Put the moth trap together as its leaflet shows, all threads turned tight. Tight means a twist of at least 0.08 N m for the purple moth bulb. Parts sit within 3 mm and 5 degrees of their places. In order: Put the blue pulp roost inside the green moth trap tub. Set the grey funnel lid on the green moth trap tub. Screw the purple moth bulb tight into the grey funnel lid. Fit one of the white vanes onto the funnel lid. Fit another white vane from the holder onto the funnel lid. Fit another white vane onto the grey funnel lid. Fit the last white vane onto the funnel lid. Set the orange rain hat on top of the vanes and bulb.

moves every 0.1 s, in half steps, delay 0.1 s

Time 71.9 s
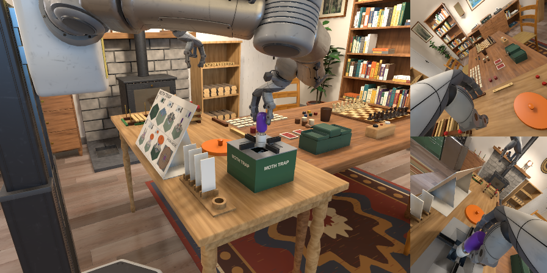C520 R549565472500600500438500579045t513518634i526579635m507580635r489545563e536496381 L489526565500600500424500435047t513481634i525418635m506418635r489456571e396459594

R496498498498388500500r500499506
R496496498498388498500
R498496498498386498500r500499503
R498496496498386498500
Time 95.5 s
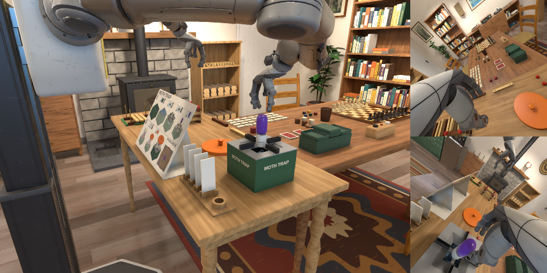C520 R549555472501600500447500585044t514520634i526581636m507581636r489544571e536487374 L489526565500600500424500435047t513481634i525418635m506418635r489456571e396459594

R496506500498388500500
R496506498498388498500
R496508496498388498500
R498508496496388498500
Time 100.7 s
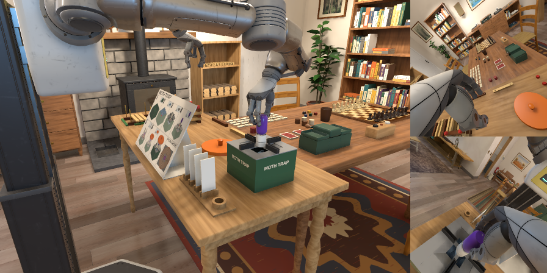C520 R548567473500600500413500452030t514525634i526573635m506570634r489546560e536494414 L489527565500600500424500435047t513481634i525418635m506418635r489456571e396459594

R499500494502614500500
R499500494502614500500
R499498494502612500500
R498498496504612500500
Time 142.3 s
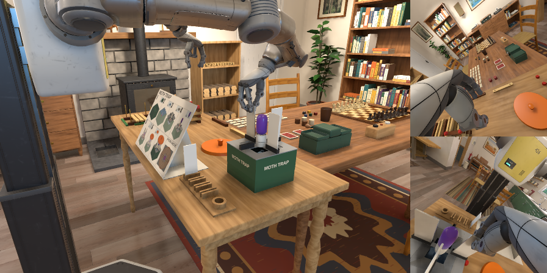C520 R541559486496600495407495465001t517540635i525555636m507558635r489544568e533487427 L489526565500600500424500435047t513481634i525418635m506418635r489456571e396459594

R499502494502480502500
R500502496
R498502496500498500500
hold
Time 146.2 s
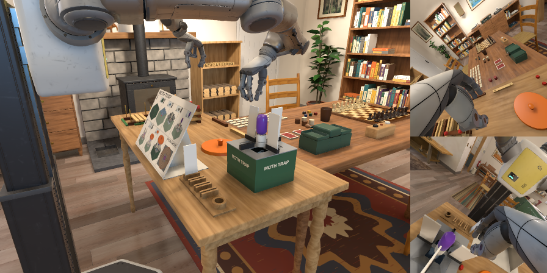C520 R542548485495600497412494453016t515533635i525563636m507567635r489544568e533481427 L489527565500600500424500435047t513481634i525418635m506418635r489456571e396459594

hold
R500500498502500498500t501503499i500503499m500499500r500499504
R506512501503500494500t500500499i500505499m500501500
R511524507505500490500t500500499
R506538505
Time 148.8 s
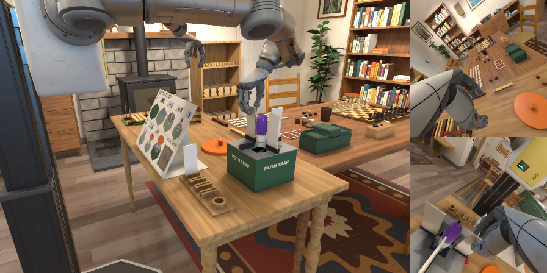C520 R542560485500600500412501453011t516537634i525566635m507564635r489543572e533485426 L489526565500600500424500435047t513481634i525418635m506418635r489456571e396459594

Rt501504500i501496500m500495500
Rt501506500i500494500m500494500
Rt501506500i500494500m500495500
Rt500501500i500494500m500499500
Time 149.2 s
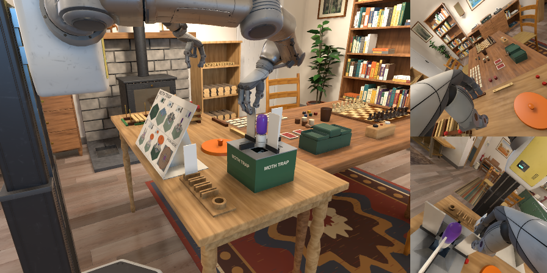C520 R542560485500600500412501453001t517541635i526559636m507558636r489543572e533485426 L489526565500600500424500435047t513481634i525418635m506418635r489456571e396459594

Rt500504498i499498499m500497498r500500499
Ri499499499r500500498
Ri499500499r500500497
R498496496500502502500m499498499
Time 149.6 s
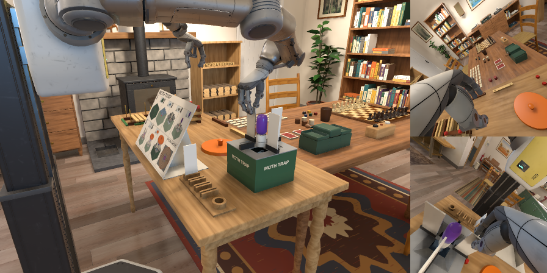C520 R542560485500600500412501453001t517541635i525559636m507558635r489543570e533485426 L489527565500600500424500435047t513481634i525418635m506418635r489456571e396459594

R498494496498498502500r500501498
R498494496500486500500
R498496498500474500500
R498498498500480500500
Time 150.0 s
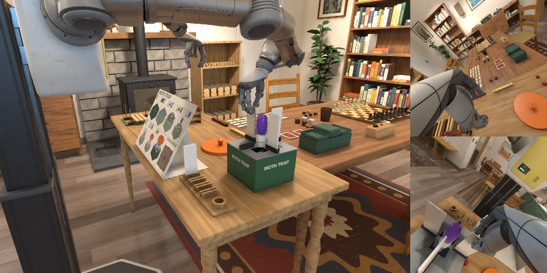C520 R542560485500600500416500446001t517541634i525559636m506558635r489544568e532484428 L489526565500600500424500435047t513481634i525418635m506418635r489456571e396459594

R498500498
R500502496
hold
R498500496
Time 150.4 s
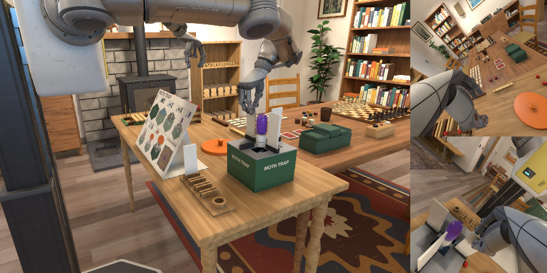C520 R542560485499600500418499443001t517541634i525560636m506558635r489544568e532485429 L489526565500600500424500435047t513481634i525418635m506418635r489456571e396459594

hold
hold
R498498496
Rt500499500i500501500m500501500
hold
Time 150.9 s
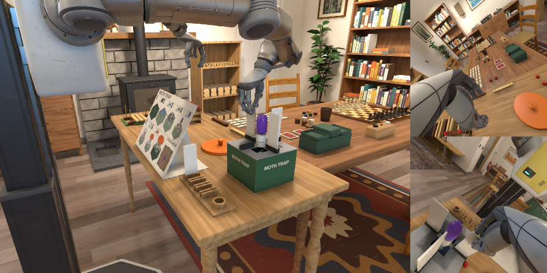C520 R541560485500600500418499443003t517541634i525560636m506558635r489544568e532485429 L489526565500600500424500435047t513481634i525418635m506418635r489456571e396459594

hold
Rt500499500i500501500m500501500
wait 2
Ri500501500m500501500
Rt500499500
Rm500501500
Ri500501500m500501500
hold
Rm500501500
Rt500499500i500501500
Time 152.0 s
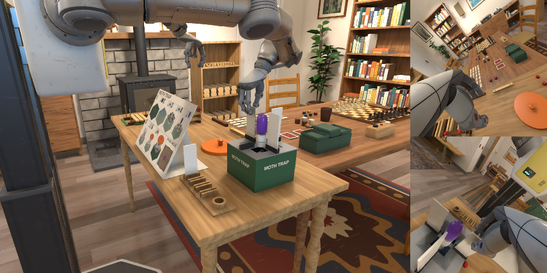C520 R542560485500600500418499443008t517538635i525563636m507561635r489544568e532485429 L489526565500600500424500435047t513481634i525418635m506418635r489456571e396459594

Rm500501500
R498498496500498500500
Ri500501500m500501500
Rt500499500
Rm500501500
Ri500501500m500501500
Rt500499500
Rm500501500
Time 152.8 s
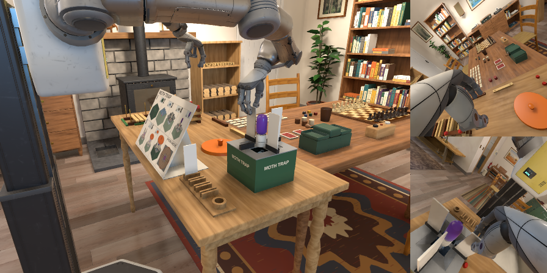C520 R541560485499600500418499442012t516536635i525565636m507563635r489544568e532484429 L489526565500600500424500435047t513481634i525418635m506418635r489456571e396459594

R500496496i500501500
R500484496t500499500m500501500
R498470496m500501500
R498456496t500499500i500501500
R498450496t500499500m500501500
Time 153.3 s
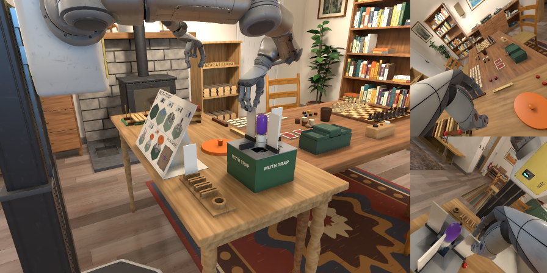C520 R542555485500600500418499442013t516535635i525566636m507564635r489544568e533481428 L489527565500600500424500435047t513481634i525418635m506418635r489456571e396459594

R498456498t500499500m500501500
R498470498500502500500t500499500i500501500
R500484496t500499500m500501500
R500492496t500499500m500501500
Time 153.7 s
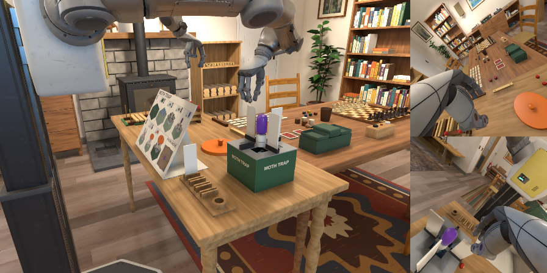C520 R542549485500600500418500443016t516534635i525567636m507565635r489544568e533478427 L489526565500600500424500435047t513481634i525418635m506418635r489456571e396459594

Rt500499500i500501500
Rt500499500m500501500
Rm500501500
hold
R498498494m500502500r500499504
R492494481500506500500t499496500i500504500m500505500
R487494465500518500500t499494500i500506500m500507500
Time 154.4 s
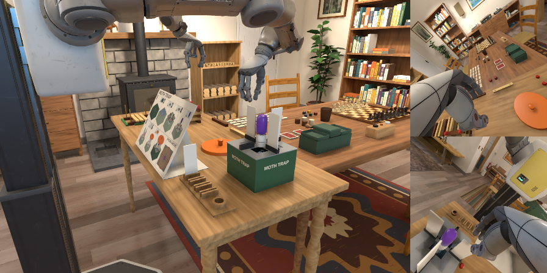C520 R542548485500600500418499443018t516533635i525568636m507567635r489544569e533477427 L489526565500600500424500435047t513481634i525418635m506418635r489456571e396459594

R478504448502538500500
R466518435502554500500
R448534434502564502500
R431540446502566506500e511524389
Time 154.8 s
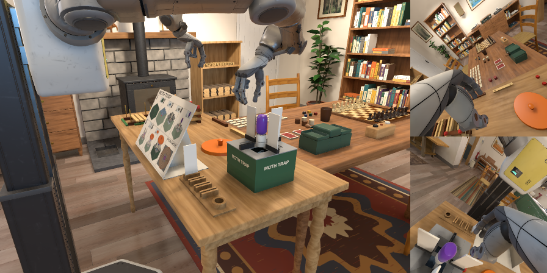C520 R537550476501600500407501464030t515528635i526574636m507574635r489543572e537477411 L489527565500600500424500435047t513481634i525418635m506418635r489456571e396459594

R424538460505568510500e503530393
R427534472505568514500e495530398
R426536478507568513500
R422540480507568513500
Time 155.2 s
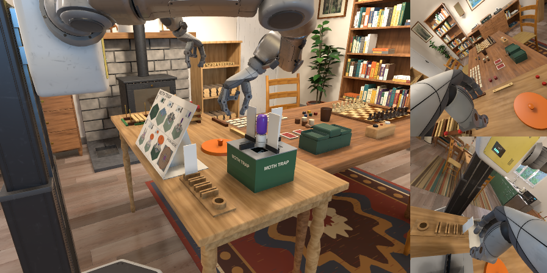C520 R523558468497600502401496511030t515527635i526574636m507574635r489543572e538481388 L489526565500600500424500435047t513481634i525418635m506418635r489456571e396459594

R420540483507568513500
R422538482507570513500
R428534484507568513500
R435532487507566511500
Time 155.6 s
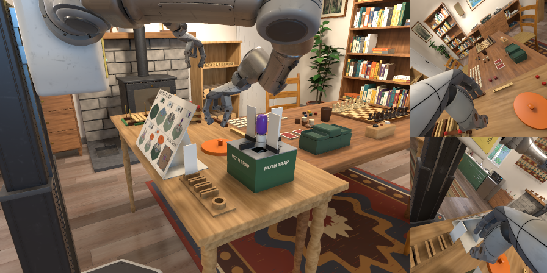C520 R507566465491599509418488556030t515527635i526574636m507574635r489543572e535487370 L489526565500600500424500435047t513481634i525418635m506418635r489456571e396459594

R435536489507558509500
R433540488507546507500
R443538491504528506500
R459534493
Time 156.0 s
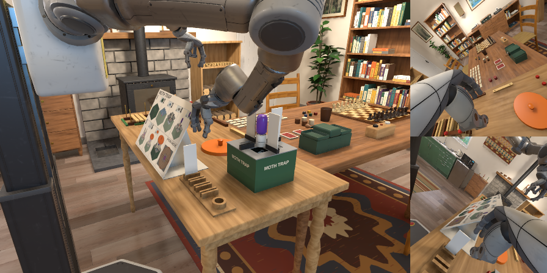C520 R493574462490598518451480585030t515527635i526574636m507574635r489543572e532491361 L489526565500600500424500435047t513481634i525418635m506418635r489456571e396459594

R478522496
R490510497
hold
hold
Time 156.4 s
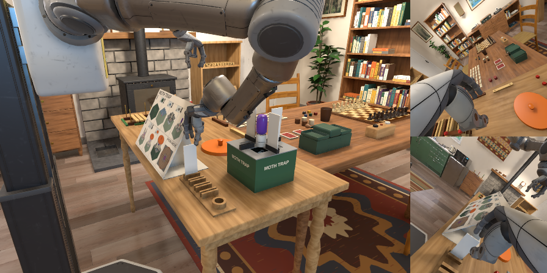C520 R489578462489598518453479586030t515527635i526574636m507574635r489543572e532493362 L489527565500600500424500435047t513481634i525418635m506418635r489456571e396459594

hold
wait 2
R498500502
hold
R498498502
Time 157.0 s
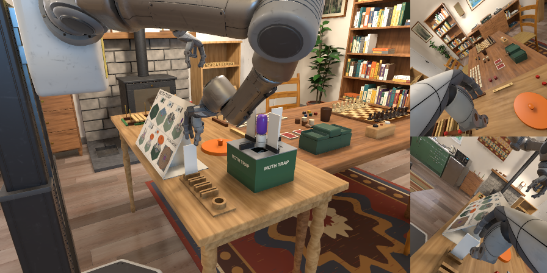C520 R489579462489598518452479585030t515527635i526574636m507574635r489543572e532493362 L489526565500600500424500435047t513481634i525418635m506418635r489456571e396459594

hold
hold
R489508515
R483518532
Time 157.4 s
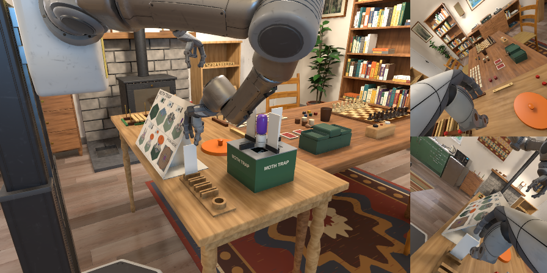C520 R489579462489598518452479585030t515527635i526574636m507574635r489543572e533493364 L489526565500600500424500435047t513481634i525418635m506418635r489456571e396459594

R486524525
R495526510
R498532498502500498500
R498534496
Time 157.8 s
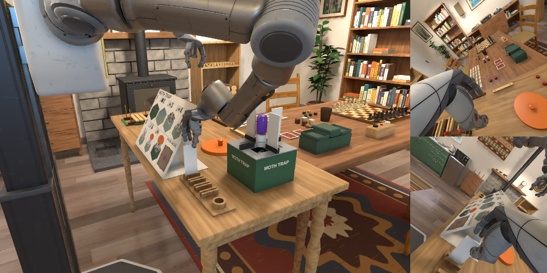C520 R487584467489598518452479585030t515527635i526574636m507574635r489543572e533498369 L489527565500600500424500435047t513481634i525418635m506418635r489456571e396459594

R498528496
R498520498
R498510500
R498504500
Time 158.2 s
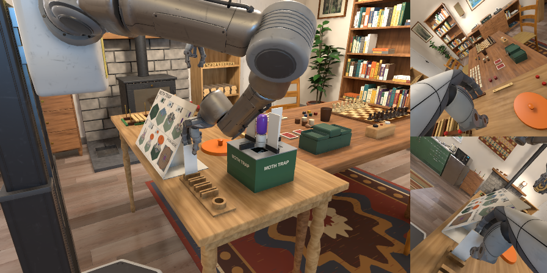C520 R487590467490598519452479585030t515527635i526574636m507574635r489543572e532503369 L489526565500600500424500435047t513481634i525418635m506418635r489456571e396459594

hold
hold
R498496496498500498500t501504500i500497500m500498500
R498496498496500498500t501507500i500494500m500495500
